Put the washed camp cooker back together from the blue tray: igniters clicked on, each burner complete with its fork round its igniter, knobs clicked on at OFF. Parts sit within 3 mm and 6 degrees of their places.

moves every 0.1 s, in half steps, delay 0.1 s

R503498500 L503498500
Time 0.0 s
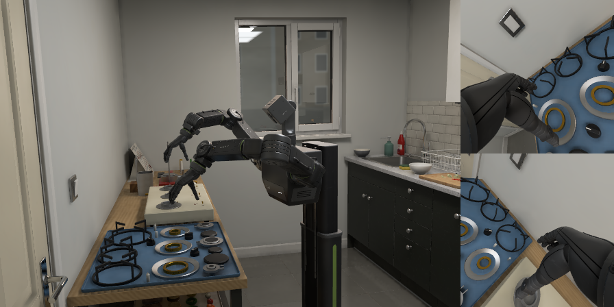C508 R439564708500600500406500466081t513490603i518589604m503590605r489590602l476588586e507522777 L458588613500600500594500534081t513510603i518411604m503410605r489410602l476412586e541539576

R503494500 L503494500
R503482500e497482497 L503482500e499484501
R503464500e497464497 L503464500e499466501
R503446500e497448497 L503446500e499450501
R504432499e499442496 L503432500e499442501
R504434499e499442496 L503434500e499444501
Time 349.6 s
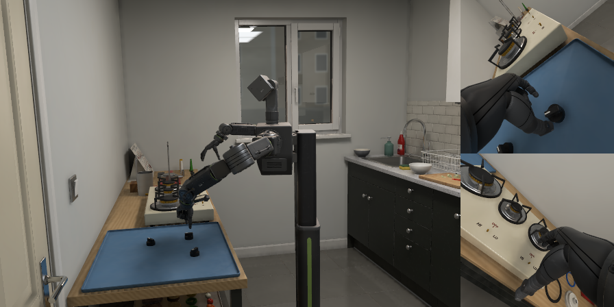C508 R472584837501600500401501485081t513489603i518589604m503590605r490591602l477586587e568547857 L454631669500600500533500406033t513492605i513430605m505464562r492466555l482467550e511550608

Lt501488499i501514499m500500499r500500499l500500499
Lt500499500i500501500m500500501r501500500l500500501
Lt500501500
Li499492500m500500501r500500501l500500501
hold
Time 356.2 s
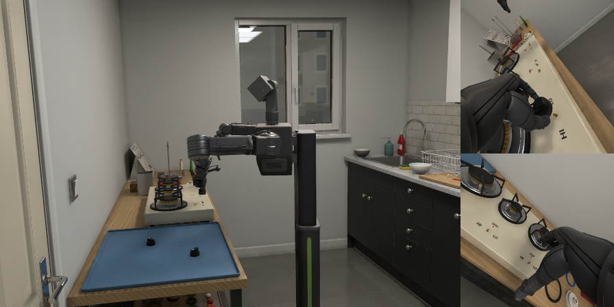C508 R473584837501600500401501485081t513489603i518589604m503590605r490591602l477586587e568547857 L464614751500600500531500405020t513483604i512439605m505462553r491464547l482465543e470544658

hold
L503500497
L502504496499500499500
L502508496
L502510496497500497500
L502512496
L503512497t500486497
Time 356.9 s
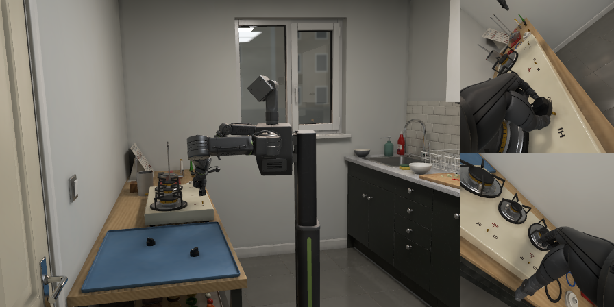C508 R473584837501600500401501485081t513489603i518589604m503590605r490591602l477586587e568547857 L464615751501600499531498405020t513483604i512439605m505462553r491464547l482465543e470545659

L503514497
L501514499
L501514499
L501514499
L503512497
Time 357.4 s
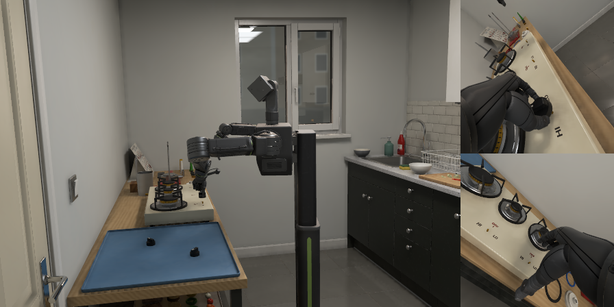C508 R473584837501600500401501485081t513489603i518589604m503590605r490591602l477586587e568547857 L464618751501600498531498405020t512483604i512439605m505462553r491464547l482465543e470547659

L503512497
L503512497e498500507
L503514497e498500507
L503514497e498502507
L501514499e500512503
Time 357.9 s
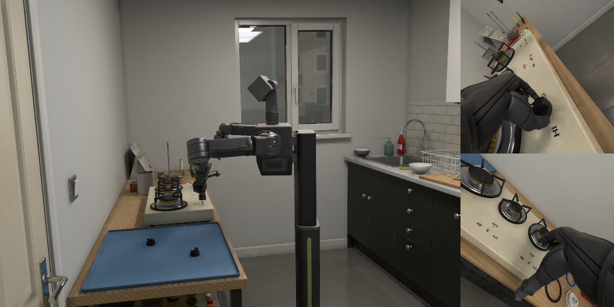C508 R473584837501600500401501485081t513489603i518589604m503590605r490591602l477586587e568547857 L464621751501600498531498405020t512483604i512439605m505462553r491464547l482465543e470548660

L501514499
L501512499
L503514497
L503514497
L503514497
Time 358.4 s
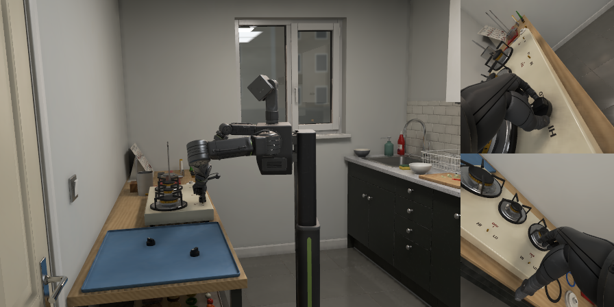C508 R473584837501600500401501485081t513489603i518589604m503590605r490591602l477586587e568546857 L464624751501600498531498405020t512483604i512439605m505462553r491464547l482465543e470550660

L503514497
L501512499
L501508499
hold
hold
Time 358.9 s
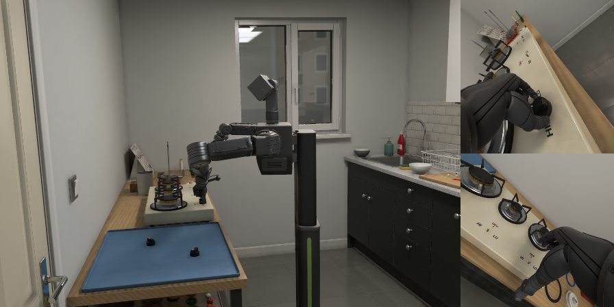C508 R473584837501600500401501485081t513489603i518589604m503590605r490591602l477586587e568546857 L464626751501600498531498405020t512483604i512439605m505462553r491464547l482465543e470552660

hold
L503502497t501493499i502506499
L503500497t500499500i500499500
Lt500501500
L503500497t500502500i499499500
Lt500502500i500498500
L503496497t500503500i500497500
L503490497t500506500i500494500m500501503r500501503l500500502
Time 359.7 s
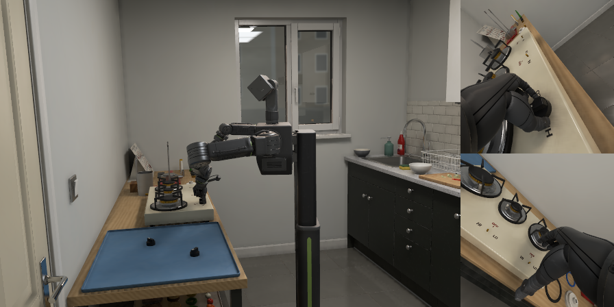C508 R473584837501600500401501485081t513489603i518589604m503590605r490591602l477586587e568546857 L464626751501600498531498405023t511485604i512437605m505462553r491464547l482465543e470552660

L503480497t501505500m500500505l500501503
L501466499i501497500m500500505r500501506l501502505
L498452504m500500505
L491452520i501499501m500501504l500500503
Re497502500 L484462538m500501504r500500502l500500502e492468541
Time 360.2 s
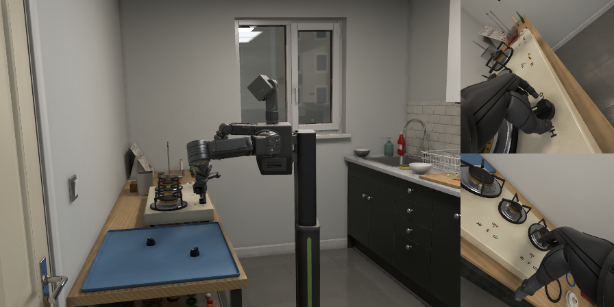C508 R473584837501600500401501485081t513489603i518589604m503590605r490591602l477586587e568546857 L464622751501600498531498405031t512491604i512431605m505463558r491466552l482467547e470550660

L482478545r500500502
L485490539
L491496522l501500501
Lr500501501
hold
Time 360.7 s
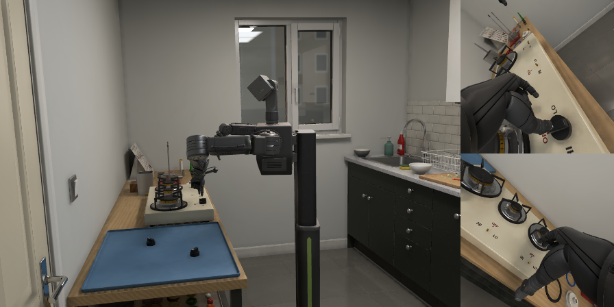C508 R473584837501600500401501485081t513489603i518589604m503590605r490591602l477586587e568546857 L461617759501600498531498405031t512491604i513430606m505464562r491465555l482467549e468546667

hold
hold
hold
L503508500500502500500
L503516500
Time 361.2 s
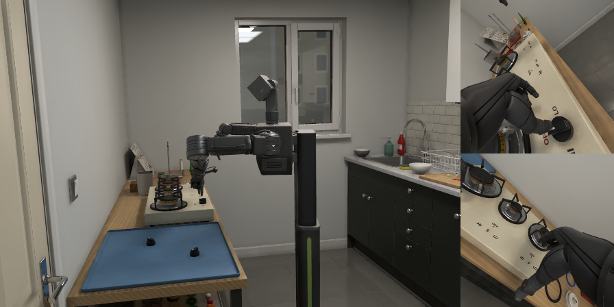C508 R473584837501600500401501485081t513489603i518589604m503590605r490591602l477586587e568546857 L461617759501600498531498405031t512491604i513430606m505464562r491466556l482467550e468546667

L501520499
L501520499
L501516499
L501512499
L502514496
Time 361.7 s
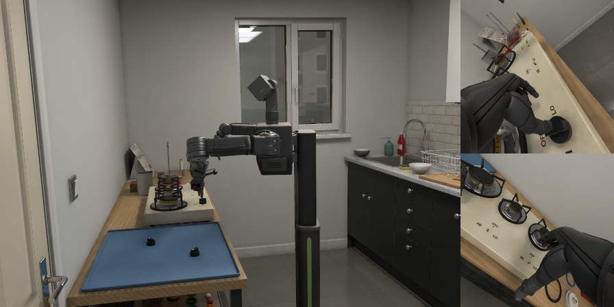C508 R473584837501600500401501485081t513489603i518589604m503590605r490591602l477586587e568546857 L461620759501600498530498405032t512492604i513430606m505464562r491466556l482467550e468548668

hold
L499514496t502499501
hold
Lt502498501
L502514496
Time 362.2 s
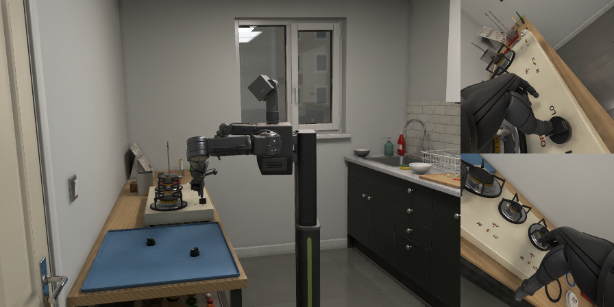C508 R473584837501600500401501485081t513489603i518589604m503590605r490591602l477586587e568546857 L461620760502600497530497405033t512492604i513430606m505464562r491466556l482467550e468547669

hold
hold
L502518496
L502520496t502497501
L502522496
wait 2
L502502496
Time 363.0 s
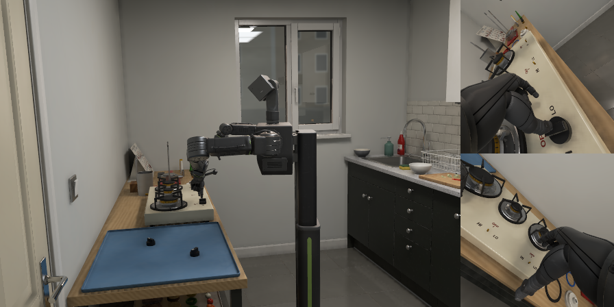C508 R473584837501600500401501485081t513489603i518589604m503590605r490591602l477586587e568546857 L461620760502600496530496405032t512492605i513430606m505464562r491466556l482467550e468547669

L503484497t503496501
L501458499
L499434493504498502500t502498500
L488426464503496500500t499501499e508448456
L473434429501494501500t499502499e516448430
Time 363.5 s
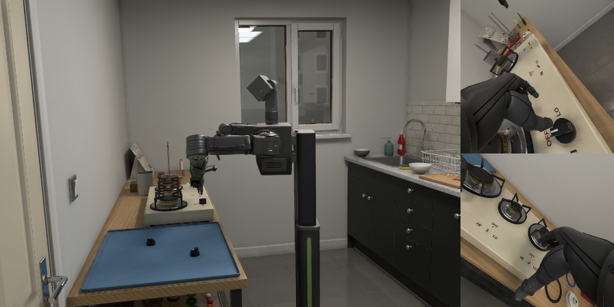C508 R472584837501600500401501485081t513489603i518589604m503590605r490591602l477586587e568546857 L460614759501600498531497405029t514488605i513430606m505464562r491466556l482467550e468545668

L457454397501492501500
L447474379500490500500t499502500
L443490369500490500500
L443496369500488500500e540498400
L443498369500488500500e546498403
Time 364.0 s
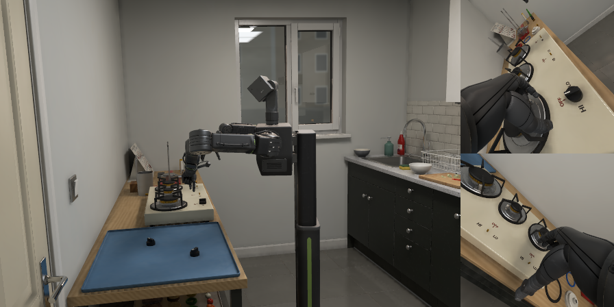C508 R472584837501600500401501485081t513489603i518589604m503590605r490591602l477586587e568547857 L451607738501600499536498407032t513491605i513430606m505464562r491466556l482467550e473538650

L443500369500486500500e547502413
L443500366500486500500
L443500366500486500500
L443500366500486500500
L442500367499486501500
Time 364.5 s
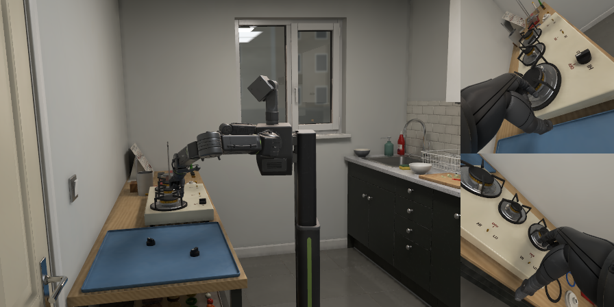C508 R473584837501600500401501485081t513489603i518589604m503590605r490591602l477586587e568547857 L439607711501600499545499411032t513491605i513430606m505464562r491466556l482467550e483540631

L442504367499486501500e543518450
L443508369499486501500e540514458
L443512369501486501500e532518467
L445518370501486501500e525522476
L443528372500488500500e516524482
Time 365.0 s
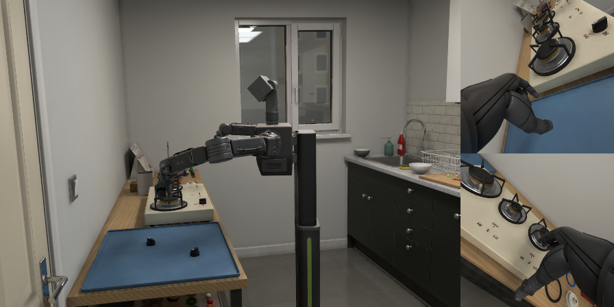C508 R473584837501600500401501485081t513489603i518589604m503590605r490591602l477586587e568547857 L427608684501600500553500416032t513491605i513430606m505464562r491466556l482467550e493543620

L446542374499488501500
L450558384499488501500
L457574397499488501500
L468582420
L477584444499492501500
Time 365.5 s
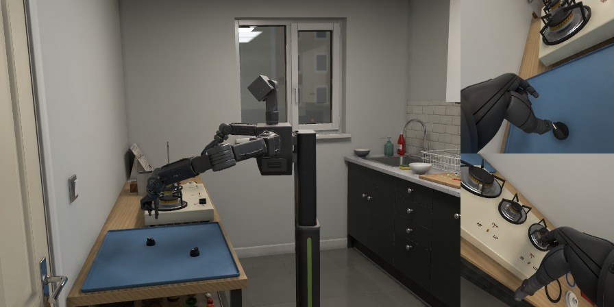C508 R473584837501600500401501485081t513489603i518589604m503590605r490591602l477586587e568547857 L416619661501600500560500420032t513491605i513430606m505464562r491466556l482467550e495550618

L488572470
L496556484
L500532494
hold
hold
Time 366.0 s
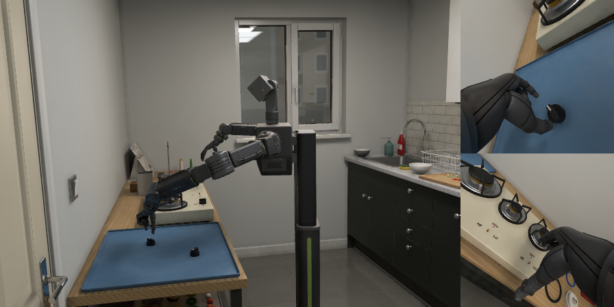C508 R473584837501600500401501485081t513489603i518589604m503590605r490591602l477586587e568547857 L414631655501600500562499422032t513491605i513430606m505464562r491466556l482467550e493558621

hold
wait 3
L503498503
hold
hold
hold
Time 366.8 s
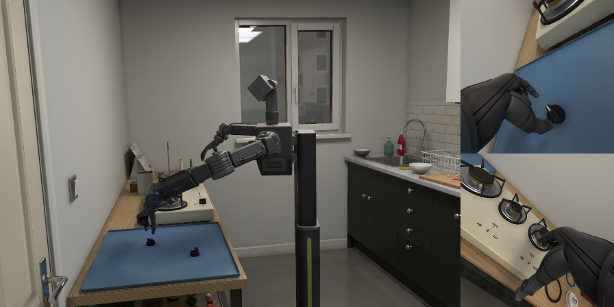C508 R473584837501600500401501485081t513489603i518589604m503590605r490591602l477586587e568547857 L414631655501600500563499422032t513491605i513430606m505464562r491466556l482467550e493558621

hold
L504514499501498501500
L506530497e497514506
L506550497501498501500e493522513
L503560497
L503558500
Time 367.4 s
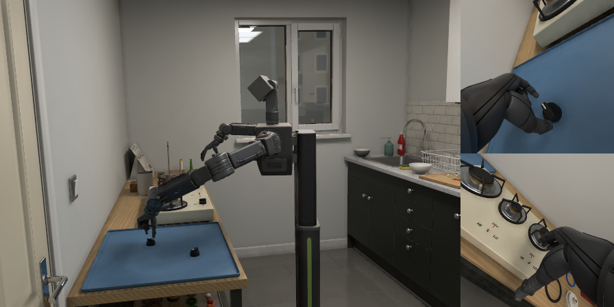C508 R473584837501600500401501485081t513489603i518589604m503590605r490591602l477586587e568547857 L414636655500600500563500423032t513491605i513430606m505464562r491466556l482467550e492560622

L501544501
L503526500
L503512500
hold
Lt500498500i500502500
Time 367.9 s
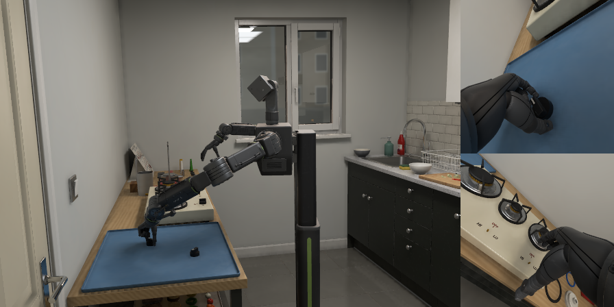C508 R473584837501600500401501485081t513489603i518589604m503590605r490591602l477586587e568547857 L414644655500600500563500423032t513491605i513430606m505464562r491466556l482467550e491565624

Lt500495500i500504500
hold
Lt500496500i500505500
Lt500496500i500505500
Lt500496500i500506500
Lt500496500i500506500
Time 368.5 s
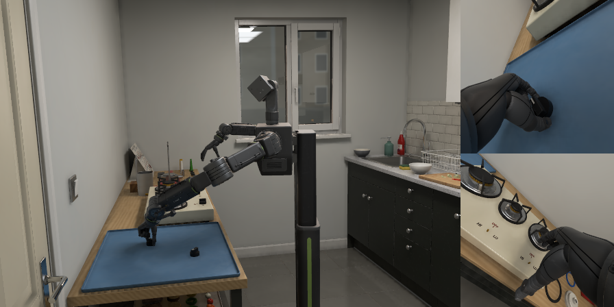C508 R473584837501600500401501485081t513489603i518589604m503590605r490591602l477586587e568547857 L414644655500600500563500423024t513486605i513436606m505464562r491466556l482467550e491565625

Lt500499500i500502500
Lt500494499i500506499r500500499
Lt500489498i501511497m500500497r500500497l500500498
Lt501486497i502514496
Ll501500498
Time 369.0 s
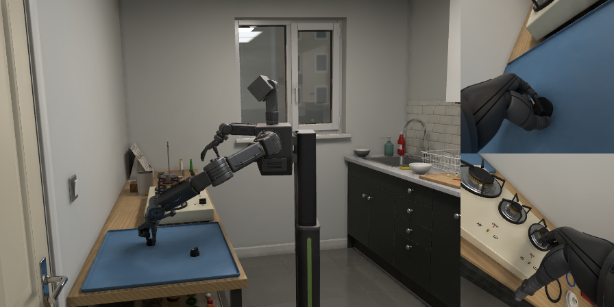C508 R473584837501600500401501485081t513489603i518589604m503590605r490591602l477586587e568547857 L414644655500600500563500423020t513484605i512439606m505464562r491466555l482467550e491565625

Lt501485497i502514497m500500497r500500498l501500498
Lr500500498
Lm500500497r500500498l500500498
hold
Lm500500497r500500498l500500498
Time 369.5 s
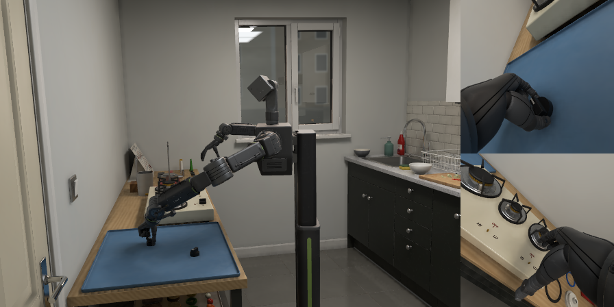C508 R473584837501600500401501485081t513489603i518589604m503590605r490591602l477586587e568547857 L414644655500600500563500423020t513484605i513440605m505463556r492467551l482467546e491565625

L501488499
L503470500
L503438503500492500500m500499498r500499498l500499499
L505406509500482500500
L512382521500468500500e521408464
L522374540500458500500e525398465
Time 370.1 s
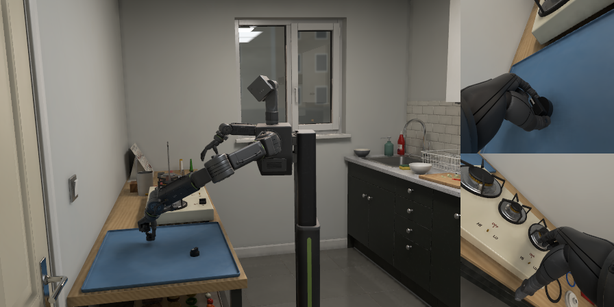C508 R472584837501600500401501485081t513489603i518589604m503590605r490591602l477586587e568547857 L414636656500600500566500425020t513484605i513440605m505463553r492466548l482466544e493560621

L531382559501452501500r500499499l500499499e523408475
L538396574503450500500e522428482
L542414584503448500500e507452496
L542430590501448499500
L543444594501446501500
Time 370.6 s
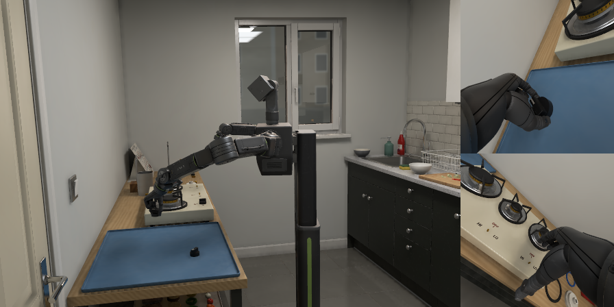C508 R473584837501600500401501485081t513489603i518589604m503590605r490591602l477586587e568547857 L420614667500600500586500449020t513484605i513440605m505462553r492465547l482465543e497543616

L545454599501446501500
L547464604501446501500
L550470607501446501500e441484560
L553478613501448501500e428476583
L556484619501448501500e420470604
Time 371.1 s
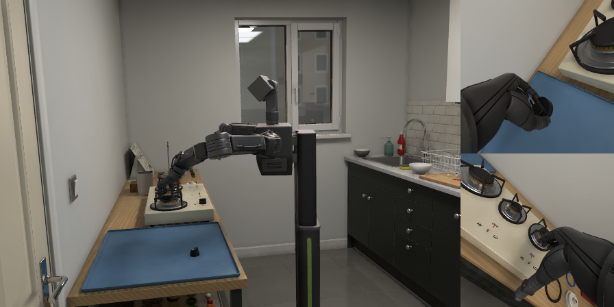C508 R473584837501600500401501485081t513489603i518589604m503590605r490591602l477586587e568547857 L429605688500600500599500484020t513484604i513440605m505462553r492465547l482465543e491539622

L556490616501452501500e423460619
L553494607500458500500e432450629
L545502587500468500500e450450618
L533512560500478500500e467458596
L519514534500486500500e480474566
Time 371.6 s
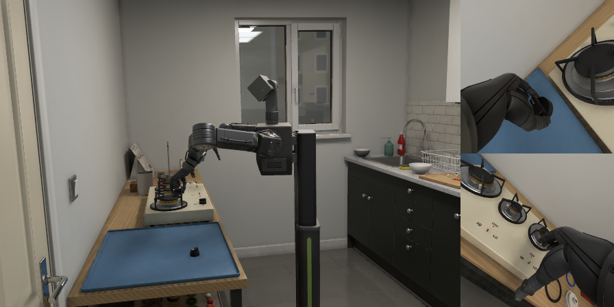C508 R473584837501600500401501485081t513489603i518589604m503590605r490591602l477586587e568547857 L439603711499600500599501516020t513484605i513440605m505462553r492465547l482465543e477531645

L510510513t502485497i501514497r500499499e491484537
hold
hold
hold
hold
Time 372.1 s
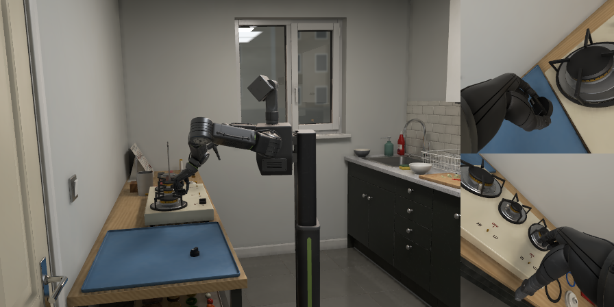C508 R473584837501600500401501485081t513489603i518589604m503590605r490591602l477586587e568547857 L441605715499600500597501522020t513484604i513439605m505462553r492464547l482465543e474527653

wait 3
L502500496
hold
hold
B500497498
B500489493
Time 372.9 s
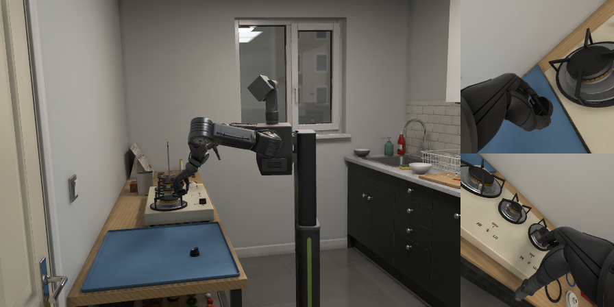C508 R473584837501600500401501485081t513489603i518589604m503590605r490591602l477586587e568547857 L441605715499600500598501522020t514484604i512439605m505462553r492464547l482465543e474527653

B499478485
B499466477
B498456470
B498449465
Lt500485497 B497444462
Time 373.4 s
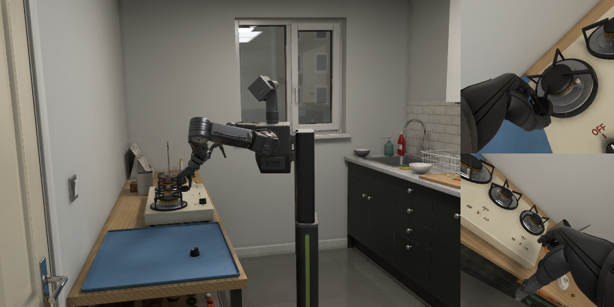C508 R483584859501600500400501492081t513489603i518589604m503590605r490591602l477586587e578547870 L443605740499600500599501515020t514484604i512439605m505462553r492464547l482465543e472527672

B497442461
B497443462
B497448464
B498454468
B498462474
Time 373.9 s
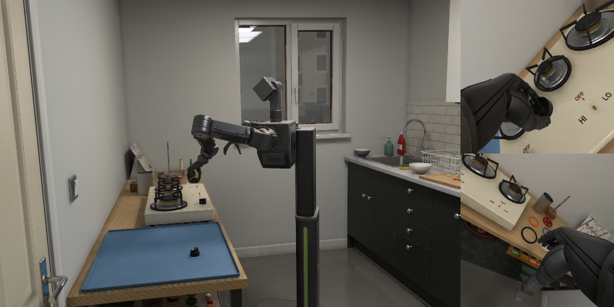C508 R508584899501600499400501506081t513489603i518589604m503590605r490591602l477586587e603547896 L452605786499600500600501501020t513484604i512439605m505462553r492464547l482465543e470527714

B499473482
B500485490
hold
hold
hold
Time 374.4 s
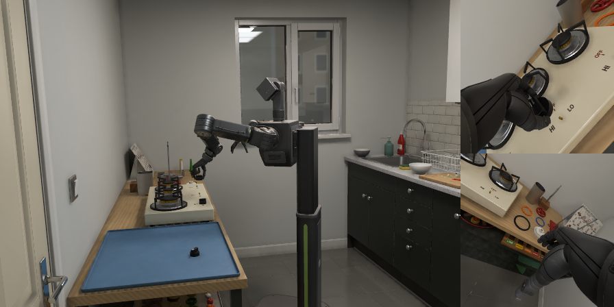C508 R517584911501600500401501511081t513489603i518589604m503590605r490591602l477586587e615547906 L456605801499600500600501496020t513484604i512439605m505462553r492464547l482465543e472527732

hold
hold
hold
hold
hold
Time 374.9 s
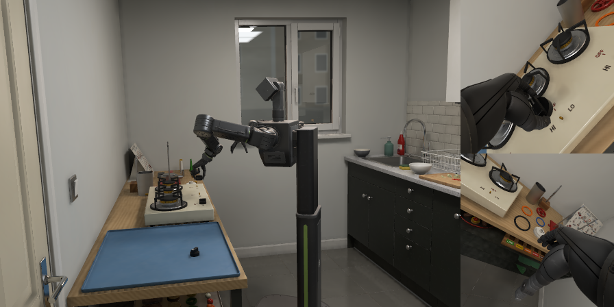C508 R517584911501600499401501511081t513489603i518589604m503590605r490591602l477586587e615547906 L456605801499600500600501496020t513484604i512439605m505462553r492464547l482465543e472527732

hold
hold
hold
hold
L503510497e500500508
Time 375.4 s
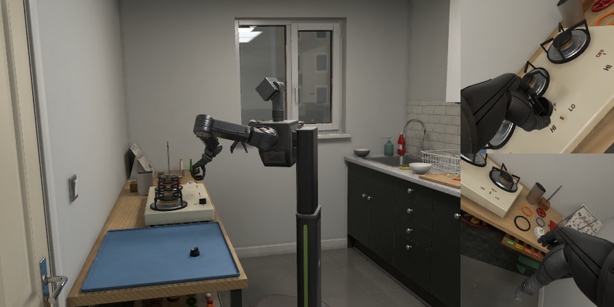C508 R517584911501600500401501511081t513489603i518589604m503590605r490591602l477586587e615547906 L456605801499600500600501496020t513484604i512439605m505462553r492464547l482465543e472527732

L503520494499500501500e500498514
L503534494e499498525
L502540496496500501500e497508525
L501536499e497512525
L501530499e497514520
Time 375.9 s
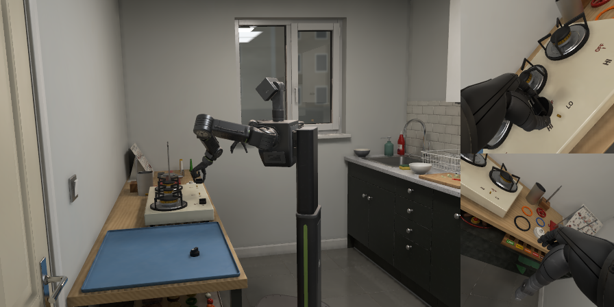C508 R517584911501600500401501511081t513489603i518589604m503590605r490591602l477586587e615547906 L456610800498600498600502496020t513484604i512439605m505462553r492464547l482465543e471527735

hold
hold
L502502496
hold
hold
hold
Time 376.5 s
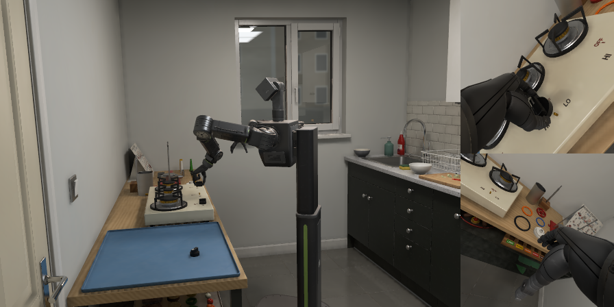C508 R517584911501600500401501511081t513489603i518589604m503590605r490591602l477586587e615547906 L456614800498600498600502496020t513484604i512439605m505462553r492464547l482465543e471529737

L500500497501502501500
L502504496
L502510496500504503500
L503512497t499485497
L501514499
L501514499
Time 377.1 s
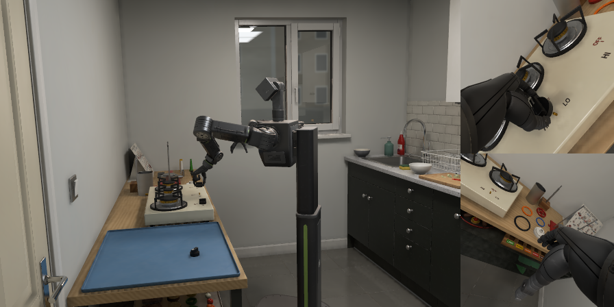C508 R517584911501600500401501511081t513489603i518589604m503590605r490591602l477586587e615547906 L456615800497600498600503495020t513484604i512439605m505462553r492464547l482465543e471530737

L500514497
L502514496
L502512496t502486497
L503512497
L501514499
